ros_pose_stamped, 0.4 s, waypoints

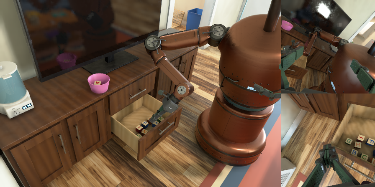R 640 -308 317, 44 -37 -82, -75 -66 -10, 0. L 469 111 752, -29 -95 -10, -90 23 37, 138. Camera 1342 201 1176, -59 -52 -61, -69 73 5
right_pose: {position: {x: 0.6402, y: -0.3081, z: 0.3171}, orientation: {x: 0.863, y: -0.405, z: 0.291, w: 0.078}}
right_gripper: {position: 0.0000}
left_pose: {position: {x: 0.4695, y: 0.1108, z: 0.7517}, orientation: {x: 0.547, y: -0.500, z: 0.289, w: 0.606}}
left_gripper: {position: 0.1380}

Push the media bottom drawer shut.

right_pose: {position: {x: 0.6194, y: -0.2667, z: 0.2129}, orientation: {x: 0.839, y: -0.428, z: 0.310, w: 0.133}}
right_gripper: {position: 0.0004}
left_pose: {position: {x: 0.4695, y: 0.1108, z: 0.7516}, orientation: {x: 0.547, y: -0.500, z: 0.289, w: 0.606}}
